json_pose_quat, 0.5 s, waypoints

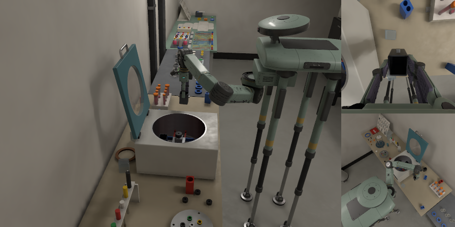R 622 -8 245, 1 0 -100, -7 -100 0, 43. Base. Camera 501 1542 1036, 11 -85 -52, -99 -13 0
{"arm": {"position": [0.622, -0.008, 0.245], "rotation": [0.001, 0.999, -0.035, 0.003], "gripper": 0.043}, "base": [0.000, 0.000, 0.000]}

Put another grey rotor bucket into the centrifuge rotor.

{"arm": {"position": [0.615, 0.158, 0.285], "rotation": [-0.001, 1.000, -0.008, -0.002], "gripper": 0.031}}
